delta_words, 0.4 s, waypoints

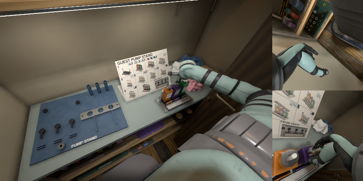R 288 499 528, 0 100 -1, 42 1 91, 42, tips 12 12 105, 20 66 106, 5 66 105. L -289 870 -235, 5 85 -53, 41 -50 -76, 39, tips 13 -4 104, 12 -75 105, 6 -36 62. Base. Head -31 46. Camera 1482, 1 74 67, 100 -2 0

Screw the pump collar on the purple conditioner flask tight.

R up 1 ccw 48 tipleft 1 open 1t500499500i500500500m501501500 L right 0 tipaway 0 open 1i500500500m500500500 B500500500
